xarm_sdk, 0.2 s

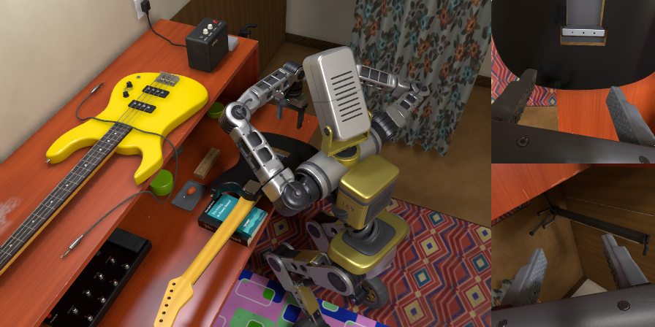R 451 -330 161, 72 3 -70, 66 30 69, 60. L 332 -69 202, -2 7 -100, 99 15 -1, 76. Base. Camera -539 905 1368, 52 -45 -73, -68 -74 -3
right.set_servo_cartesian([450.8, -329.9, 161.4, 135.4, 11.3, 103.6])
right.set_gripper_position(463)
left.set_servo_cartesian([332.2, -69.3, 202.2, -179.3, -4.3, 98.7])
left.set_gripper_position(589)
base.move(0.0, 0.0, 0.0)

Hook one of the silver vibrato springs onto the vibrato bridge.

right.set_servo_cartesian([451.8, -328.9, 161.5, 135.4, 11.3, 103.6])
left.set_servo_cartesian([332.7, -68.5, 202.4, -179.3, -4.3, 98.7])
base.move(0.6, 0.0, 5.6)
